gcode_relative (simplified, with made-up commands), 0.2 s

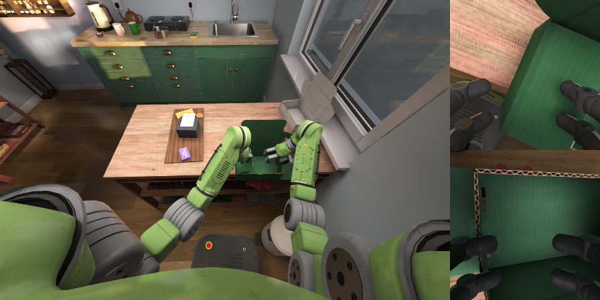R 523 -201 853, 4 30 -95, -18 94 29, 47, tips 18 -31 131, 18 32 130, -18 32 131, -18 -32 131. L 480 -21 886, 21 -7 -98, 48 -86 16, 66, tips 19 41 143, 18 -41 143, -18 -41 143, -18 41 143. Base. Camera 101 7 1524, 57 5 -82, 9 -100 0

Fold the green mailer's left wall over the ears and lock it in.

T1 G91 G1 X0.0 Y0.0 Z0.0 A0.0 B0.0 C0.0 S50.2
T2 G91 G1 X8.6 Y-0.5 Z-4.2 A-0.5 B-2.8 C-7.7 S65.5
